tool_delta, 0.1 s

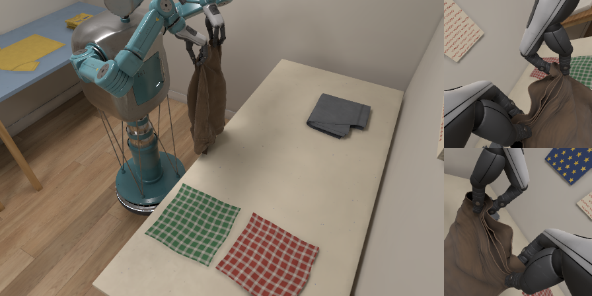R -86 605 1061, 1 100 1, 99 -1 -12, 0, tips 15 36 125, 21 52 126, 3 50 125. L -24 588 1169, 0 100 -1, -61 1 79, 0, tips 17 -36 125, 22 -52 126, 3 -50 125. Base. Camera 1852, 0 71 71, 100 0 0

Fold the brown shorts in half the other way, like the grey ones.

R497502494501500501500t504534484i498478489m501491495 L497498493499500498500t502468485i497524488m502510494 B500500500
